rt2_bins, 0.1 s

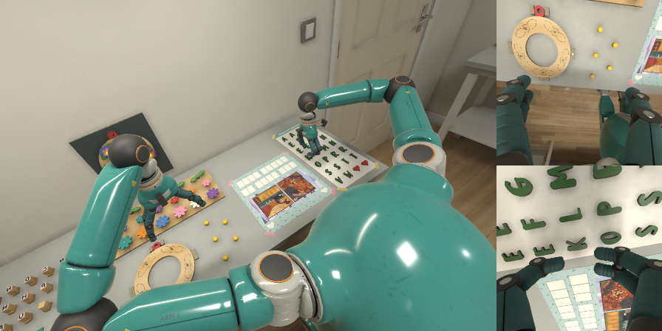R 485 -238 44, -2 -1 -100, -98 19 2, 36, tips 0 -27 129, 12 26 131, -12 26 131. L 385 339 235, 0 -1 -100, 0 -100 1, 126, tips 0 75 145, 12 -74 147, -12 -74 147. Base. Camera -43 298 717, 66 -30 -69, -55 -82 -17

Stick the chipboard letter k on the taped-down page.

0 128 130 123 128 127 125 182 128 128 128 128 128 128 128 128 128 128 128 128 128 128 128 0 128 128 128 128 128 128 128 128 128 128 128 128
